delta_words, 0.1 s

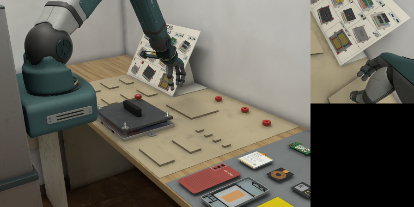R 65 482 1436, 3 100 4, 56 -5 82, 36, tips 15 21 125, 24 72 125, 6 72 125. Base. Camera 568, -1 36 93, 100 3 0

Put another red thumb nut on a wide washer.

R right 53 away 7 tipaway 1 cw 3 tipright 1t500501500i500500500m500500500
